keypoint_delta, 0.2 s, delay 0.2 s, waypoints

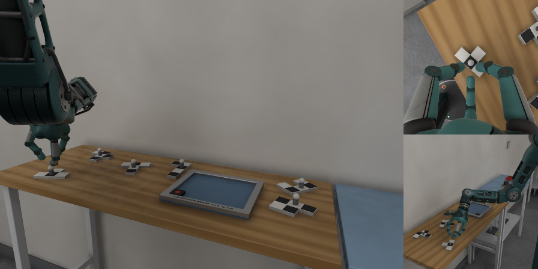R -440 259 751, -27 91 32, 95 21 21, 25, tips 0 -22 152, 17 10 151, -17 10 151. Camera 328, 0 24 97, 100 -1 0

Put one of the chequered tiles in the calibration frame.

R500503501495499500504501501t500500501i503501501m497501501
